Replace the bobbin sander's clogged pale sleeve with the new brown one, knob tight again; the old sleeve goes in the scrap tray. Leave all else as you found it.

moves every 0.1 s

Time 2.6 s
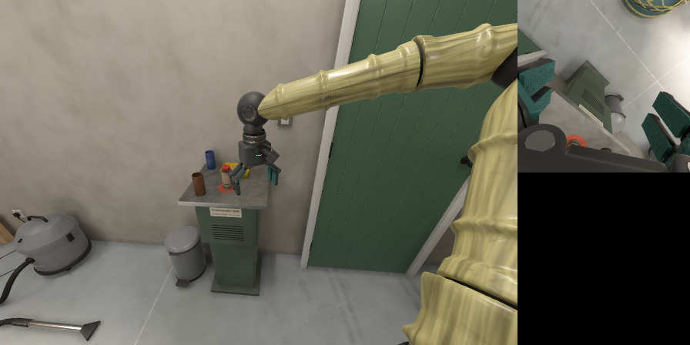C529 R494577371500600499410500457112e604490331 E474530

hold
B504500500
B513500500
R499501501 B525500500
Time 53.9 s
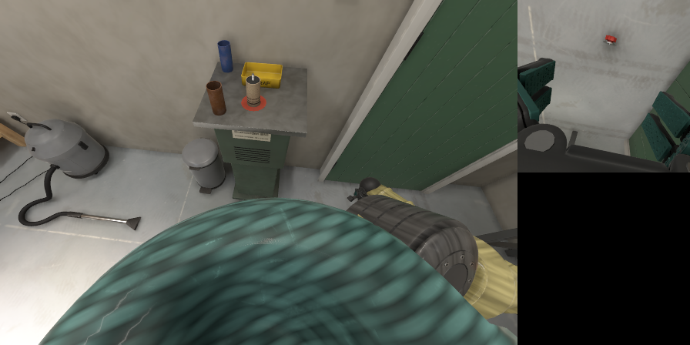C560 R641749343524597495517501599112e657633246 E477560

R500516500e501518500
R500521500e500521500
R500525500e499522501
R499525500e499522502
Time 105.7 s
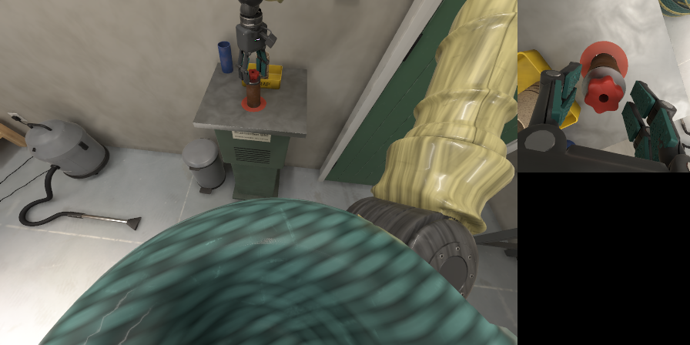C560 R492596411500600500420500441060e602517368 E477560

R500500500500500500460
R500500500500500500460
R499500500500500500490
R499500500500500500490
R499500500500508500490
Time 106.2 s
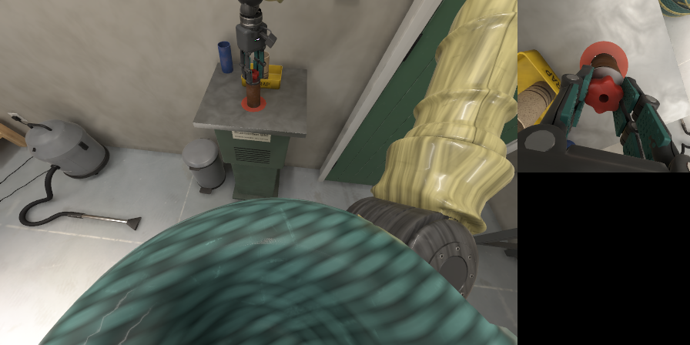C560 R492596411500600500420500441037e602517368 E477560

R499500500500528500500
R499500500500545500500
R499500500500552500500
R499500500500553500500
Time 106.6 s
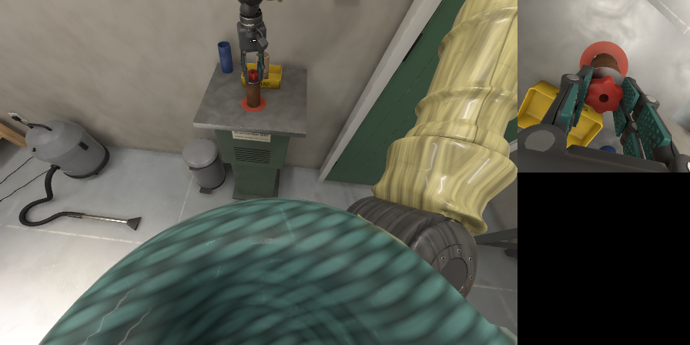C560 R492596411500600500400500493037e601513367 E477560

R499500500500554500500
R499500500500554500500
R499500500500554500500
R499500500500554500500
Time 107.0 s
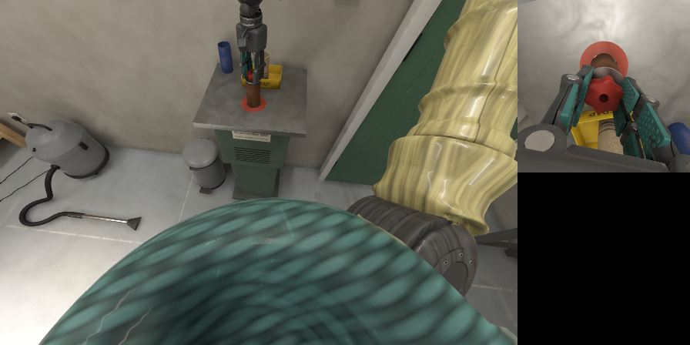C560 R492596411500600500426500567037e598507365 E477560

R499500500501554500500
R499500500501554500500
R498500500501554501500
R498500500501554501500
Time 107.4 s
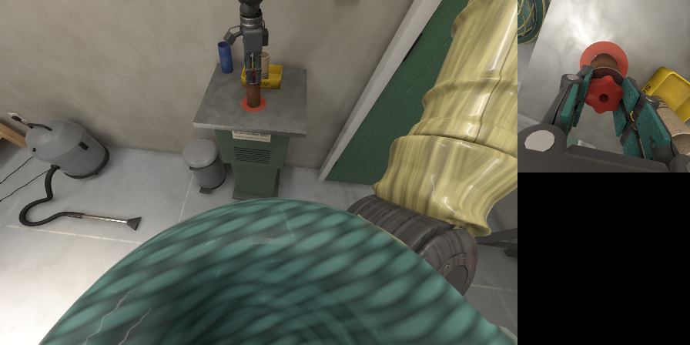C560 R492596411500600499497501600037e595500362 E477560

R498500500501553500500
R498500500501554500500e485477490
R498500500501554500500
R499500500501554500500
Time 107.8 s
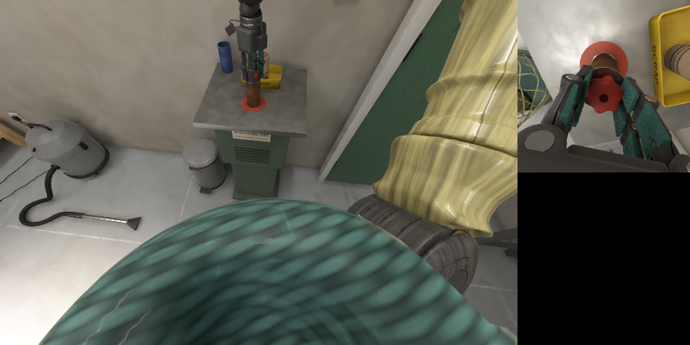C560 R492596411500600499570500571037e589491358 E477560

R499500500501554500500
R499500500501553500500e477473487
R499500501501554500500
R499500501501554500500
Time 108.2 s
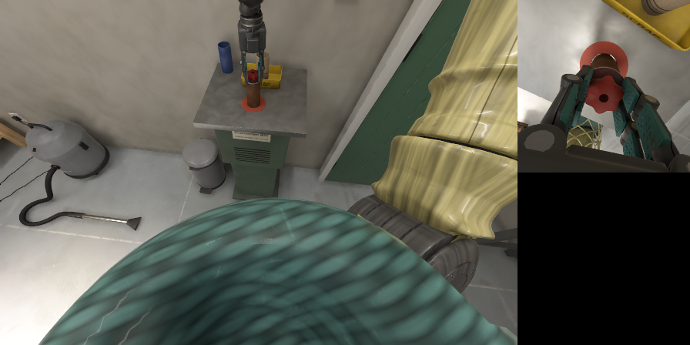C560 R492597411500600499600500499037e580481353 E477560

R499500500501554500500
R499500500501554500500e466474483
R499500500501554500500
R499501500501554500500
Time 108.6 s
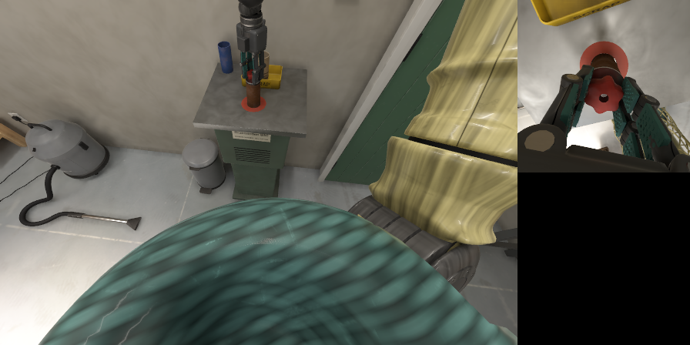C560 R492597411500600500568500427037e568471347 E477560

R499501500500553500500
R499500500500547500500
R499500500500527499500
hold
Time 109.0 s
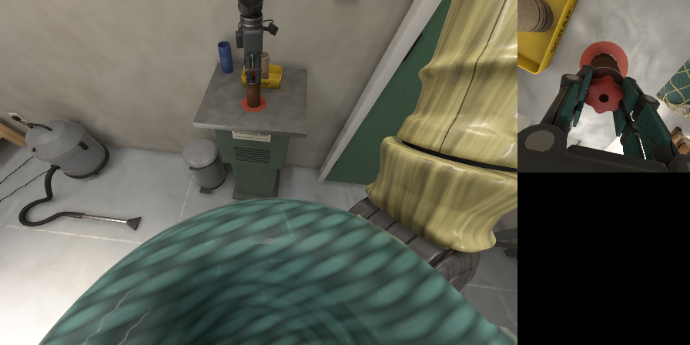C560 R492597411500600500512500401037e556464341 E477560

R500500500500501500500
hold
hold
R499500500500499500527
